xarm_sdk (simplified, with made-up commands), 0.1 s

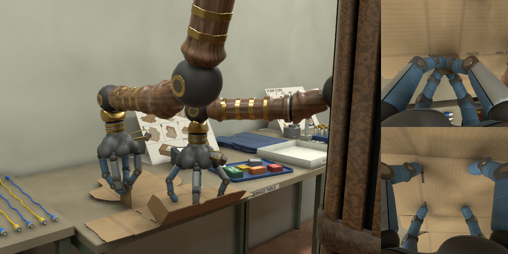R 492 -34 21, 0 0 -100, 70 72 0, 120, tips 0 -70 179, 70 0 179, 0 70 179, -70 0 179. L 629 150 59, -10 -6 -99, -72 -68 12, 2, tips 0 10 178, 10 0 178, -1 -12 179, -12 -1 178. Base. Camera -329 709 442, 74 -65 -17, -66 -75 0
right.set_servo_cartesian([491.7, -34.2, 20.9, 179.8, 0.1, 135.7])
right.set_gripper_position(521)
right.move_thumb(0.0, -69.6, 179.2)
right.move_index(70.2, 0.3, 178.6)
right.move_middle(-0.1, 69.9, 178.8)
right.move_ring(-69.8, 0.0, 178.8)
left.set_servo_cartesian([628.9, 149.5, 58.5, 173.2, 1.4, -46.9])
left.set_gripper_position(7)
left.move_thumb(0.0, 9.8, 178.5)
left.move_index(10.3, 0.0, 178.4)
left.move_middle(-1.3, -11.5, 178.9)
left.move_ring(-12.2, -1.1, 178.0)
base.move(0.0, 0.0, 0.0)

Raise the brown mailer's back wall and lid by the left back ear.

right.set_servo_cartesian([490.7, -33.5, 3.7, 179.8, 0.0, 135.4])
right.set_gripper_position(527)
right.move_thumb(0.0, -69.6, 179.3)
right.move_index(65.5, 9.7, 180.2)
right.move_middle(-0.9, 70.6, 179.0)
right.move_ring(-69.3, 5.4, 180.8)
left.set_servo_cartesian([620.0, 150.0, 63.4, 179.1, -4.5, -47.3])
left.set_gripper_position(0)
left.move_thumb(0.0, -14.2, 161.9)
left.move_index(-23.1, -0.1, 152.1)
left.move_middle(0.1, 24.0, 152.3)
left.move_ring(20.3, 0.4, 153.2)
base.move(0.2, 0.1, 0.0)
